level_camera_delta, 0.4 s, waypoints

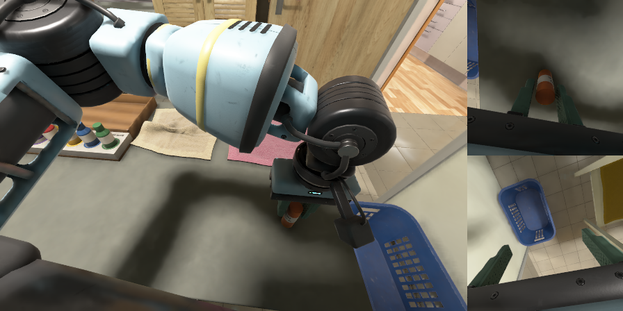R 558 160 87, 0 100 0, -98 0 20, 110. L 113 320 142, 0 100 -1, -99 0 10, 33. Base. Head 11 49. Camera 376, 0 75 66, 100 0 0

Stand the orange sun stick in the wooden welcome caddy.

R500500500 L500500501500500500483 B500500500 E499500
